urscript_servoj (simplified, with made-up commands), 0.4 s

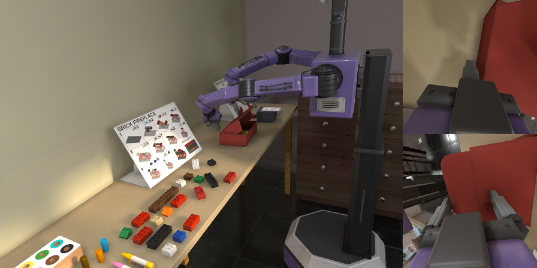R joints 102 13 67 70 -9 -100 -12, 480 6 175, -46 25 -85, 88 5 -47, 94. L joints 88 12 64 41 -18 -76 -48, 640 54 71, -8 -50 -86, -99 -6 12, 0. Torso joints 739. Base. Camera -59 1409 624, 48 -80 -36, -87 -48 -10
right: servoj([1.7876, 0.2335, 1.1726, 1.2294, -0.1622, -1.7404, -0.2176])
right: rq_move(0)
left: servoj([1.5291, 0.2035, 1.1225, 0.7226, -0.3113, -1.3287, -0.8433])
left: rq_move(255)
set_torso([0.739])
set_base([0.000, 0.000, 0.0000])

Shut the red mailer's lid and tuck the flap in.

right: servoj([1.7868, 0.2331, 1.1721, 1.2286, -0.1601, -1.7420, -0.2164])
right: rq_move(2)
left: servoj([1.5195, 0.1777, 1.1199, 0.7104, -0.3143, -1.3120, -0.8461])
set_base([0.000, 0.000, -0.0002])
